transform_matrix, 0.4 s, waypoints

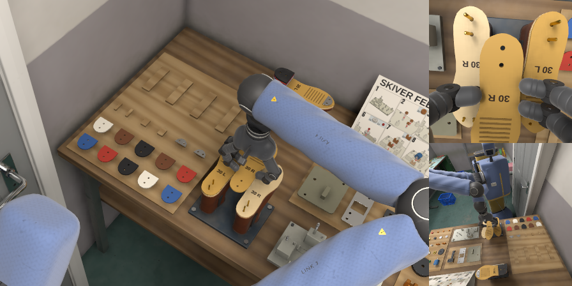R 648 -284 175, 1 0 -100, 28 96 0, 44, tips 0 -34 159, 15 31 161, -15 33 161. Base. Camera -167 -329 1384, 58 10 -81, 28 -96 8
matrix: -0.960 0.279 0.006 0.648 0.279 0.960 0.003 -0.284 -0.005 0.005 -1.000 0.175; gripper: 0.044; thumb: 0.000 -0.034 0.159; index: 0.015 0.031 0.161; middle: -0.015 0.033 0.161
base: 0.000 0.000 0.000

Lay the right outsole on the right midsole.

matrix: -0.960 0.279 -0.006 0.606 0.279 0.960 -0.001 -0.317 0.005 -0.003 -1.000 0.174; gripper: 0.029; thumb: 0.000 -0.024 0.155; index: 0.015 0.022 0.158; middle: -0.015 0.026 0.158
